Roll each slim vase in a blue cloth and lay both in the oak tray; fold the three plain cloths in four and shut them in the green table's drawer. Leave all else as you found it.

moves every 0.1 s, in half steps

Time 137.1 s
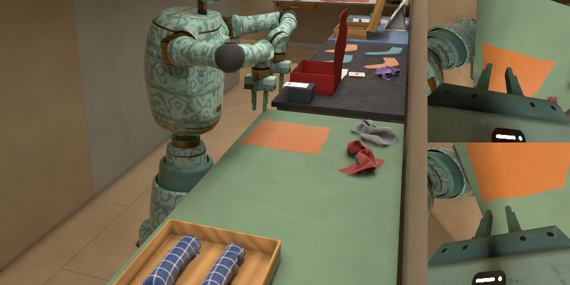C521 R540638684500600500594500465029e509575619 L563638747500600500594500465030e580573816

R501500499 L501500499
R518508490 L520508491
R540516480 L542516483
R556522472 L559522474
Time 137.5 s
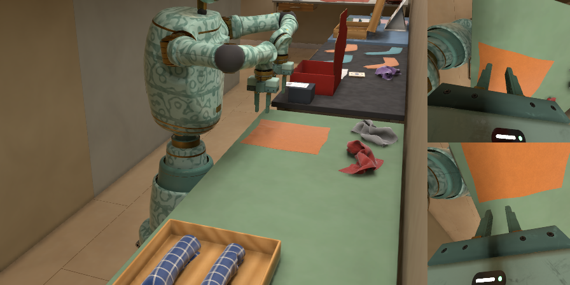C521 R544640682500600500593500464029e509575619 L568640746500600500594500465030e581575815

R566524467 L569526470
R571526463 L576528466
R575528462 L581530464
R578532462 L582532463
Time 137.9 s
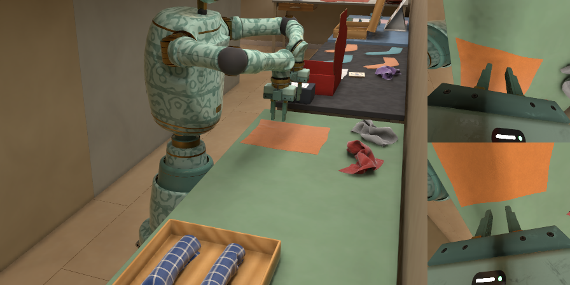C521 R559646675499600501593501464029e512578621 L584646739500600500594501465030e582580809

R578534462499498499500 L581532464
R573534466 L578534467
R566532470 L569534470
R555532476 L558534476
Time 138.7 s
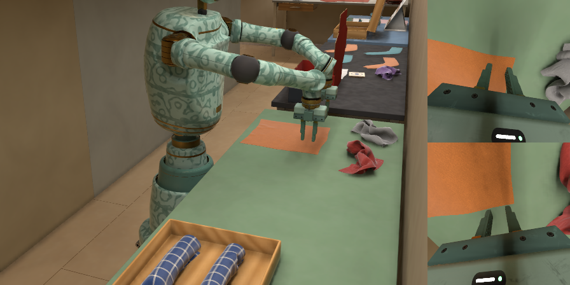C521 R584661664499600501594501465029e522587632 L610662729500600501594501465030e582593793

R523528491 L524528487
R513514496 L513514493
hold
hold
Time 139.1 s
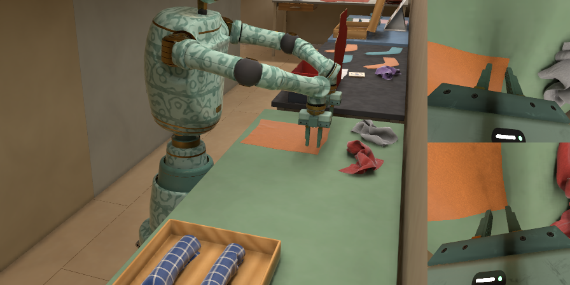C521 R588665662499600500594501465029e524590634 L614666727500600500594500465030e582595790

hold
hold
hold
R499506501 L500506500
R499512501 L500512500
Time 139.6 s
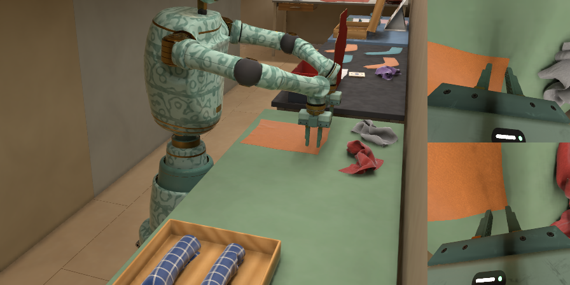C521 R588666663500600500594500465029e524590634 L614666727500600500594500465030e582596790

R497518503 L500518500
R497520503 L500520500
R497520503 L500520500
R500520503 L499518499
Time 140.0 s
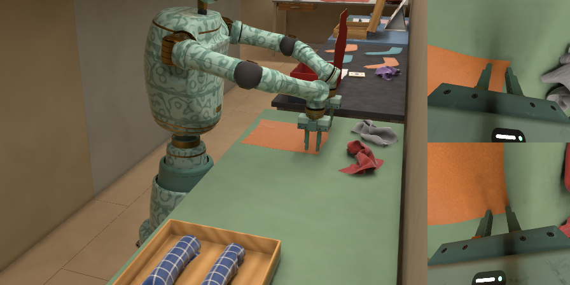C521 R588670663500600500594500465029e525592635 L614671727500600500594500465030e581598789

R499518501 L499516499
R499512501 L500512500499500501500
R499508501 L500506500
R499508501
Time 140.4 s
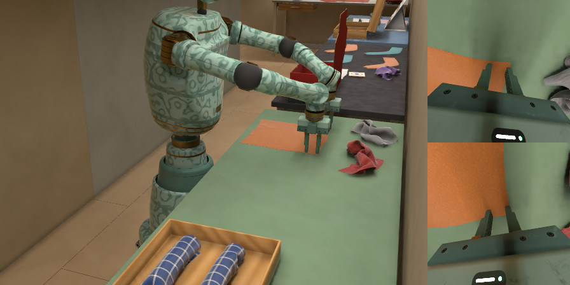C521 R588672663500600500594500465029e525594636 L614673727500600500594500465030e581600788

hold
hold
R494506503500500500496 L496504501500500500495
R492504503500500500490 L493504504500500500490
R492504503 L493504504
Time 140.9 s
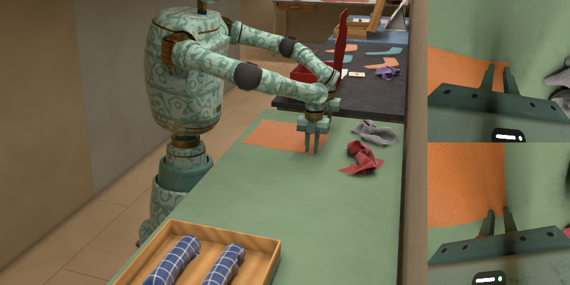C521 R587672664500600500594500465019e524594635 L613673727500600500594500465020e581600789

R494504503500500500497 L494504503500500500496
R494504503 L494504503
R496504501500500500495 L494504503500500500496
R493504501 L494504503
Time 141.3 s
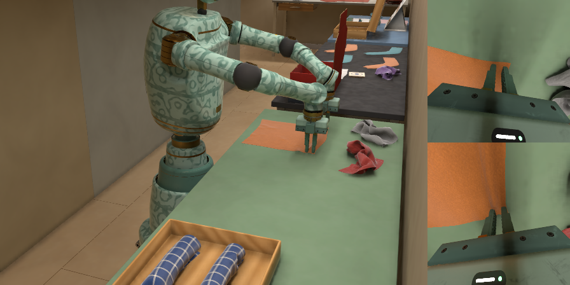C521 R586672664500600500594500465012e524594635 L612673728500600500594500465013e581600790

R493504501500500500497 L494504503500498500496
R493504501 L494504503
R494504500500500500497 L494504503500500500497
R493504501 L494504503
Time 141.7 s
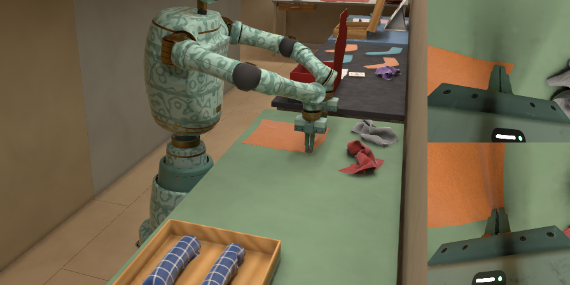C521 R585672664500600500594500465004e523593634 L611673728500600499594499465000e581600791

R494504503500500500503 L496504504501500501507
R496504501
hold
R497504500499500501495 L499504501500500500495
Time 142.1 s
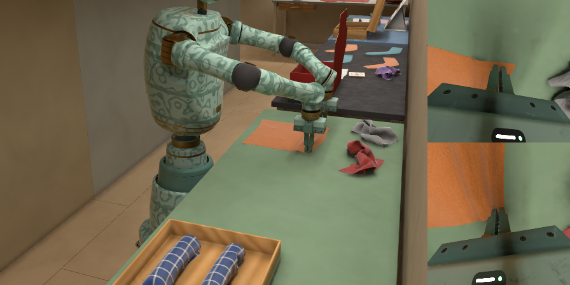C521 R585672664501600500594499465004e523593634 L611673728500600500594500465005e581600791

hold
L497504503
hold
hold
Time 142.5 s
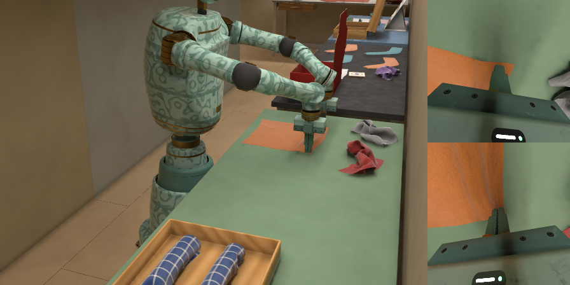C521 R585672664500600500594499465001e523593634 L611673728500600500594500465000e581600791

L499504501
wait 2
L499500501
L499496501
L499492501
L500488500500500500540
L501490499500500500540
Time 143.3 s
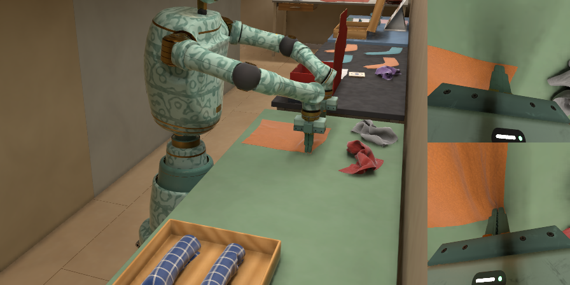C521 R585672664500600500594500465001e523593634 L611672728500600500594500465000e581599791

L503492497500500500540
L500496497500500500515
hold
L500500500
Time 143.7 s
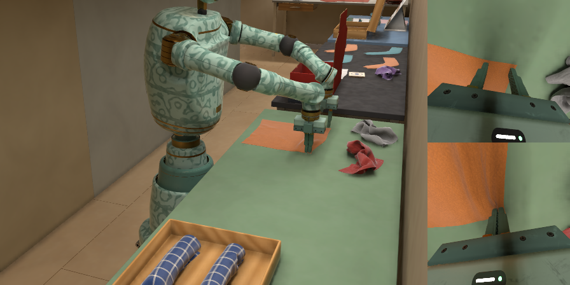C521 R585672664500600500594500465001e523593634 L611671728500600500594500465045e581598791

hold
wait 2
L500506500
L500512500
L499514499
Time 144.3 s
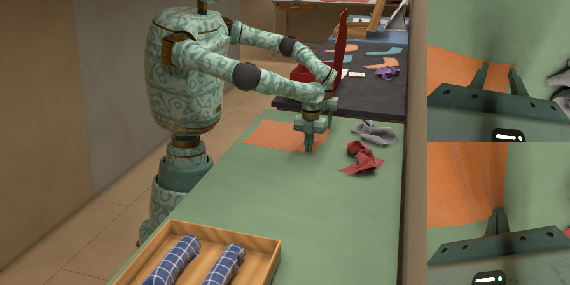C521 R585672664500600500594500465001e523593634 L611672728500600500594500465045e581599791

L499512499
hold
hold
L497506503500500500495
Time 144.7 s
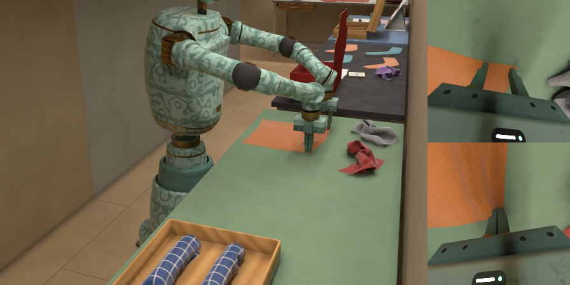C521 R585672664500600500594499465001e523593634 L611673728500600500594500465042e581600790

L496506501500500500490
L494506503
L494506503500500500496
hold
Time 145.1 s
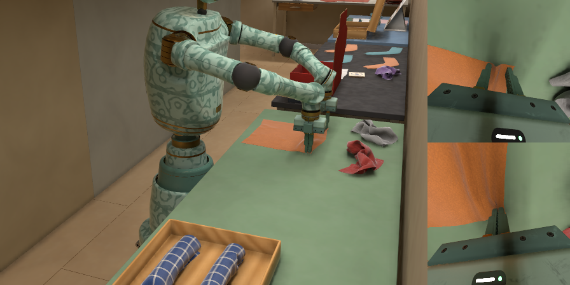C521 R585672664500600500594499465001e523593634 L610673728500600500594500465031e581600791

L497506503500500500495
L494506503
L494506503500500500496
L494506503
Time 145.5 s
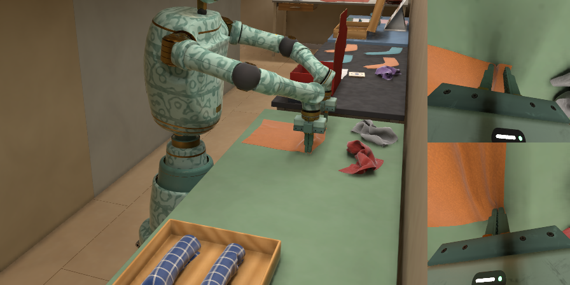C521 R585672664500600500594499465001e523593634 L610673728500600500594500465022e581600792

L496506504500500500496
L496506504
L496506504501500501495
L494506503
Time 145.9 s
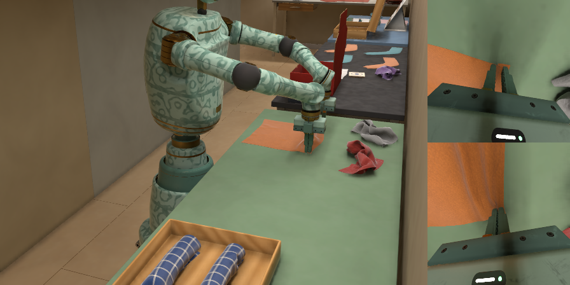C521 R585672664500600500594499465001e523593634 L609673729500600500594500465013e581600792

L496506501500500500496
L494506503
L496506504500500500497
L496506504
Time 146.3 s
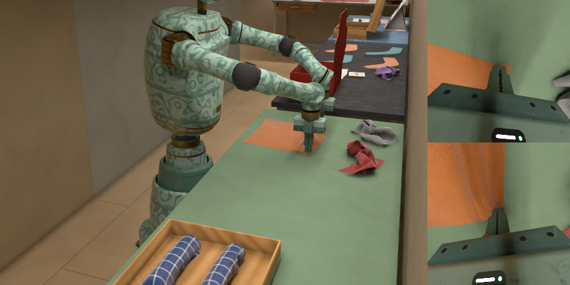C521 R585672664500600500594499465001e523593634 L608673729500600500594500465004e581600793

L497506503500500500495
L496506504
hold
hold
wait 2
